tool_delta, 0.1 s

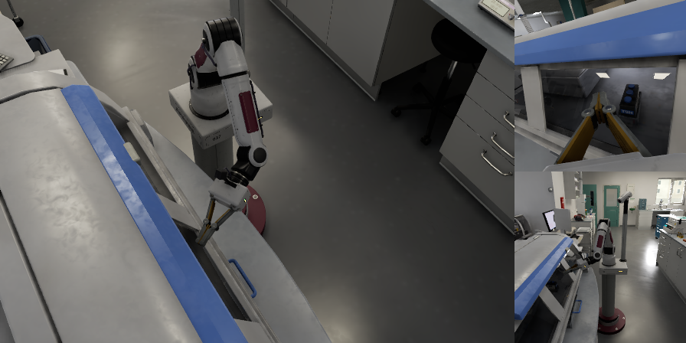R -135 1234 674, -48 29 -83, -86 2 51, 0. Camera 2315, 1 81 59, 100 -1 0

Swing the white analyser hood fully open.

R528513520486506509501
